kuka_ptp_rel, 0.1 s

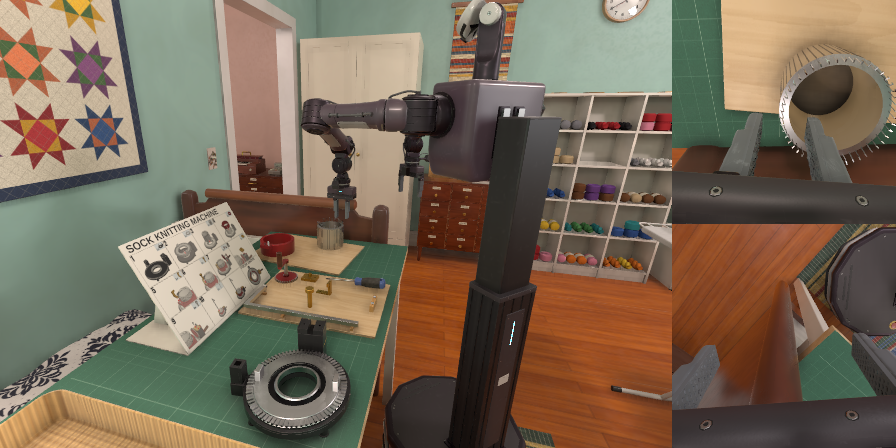R joints 111 21 -128 99 -57 15 -109, 482 -101 216, 0 0 -100, -100 -8 0, 110. L joints 91 46 -113 94 -68 -1 89, 486 242 151, 0 0 -100, 76 65 0, 35. Torso joints 904. Base. Camera -707 867 560, 85 -43 -32, -45 -89 0

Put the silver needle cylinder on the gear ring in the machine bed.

L: PTP_REL {A1 -0.51, A2 -0.15, A3 -0.12, A4 -0.43, A5 0.47, A6 -0.22, A7 -0.26}
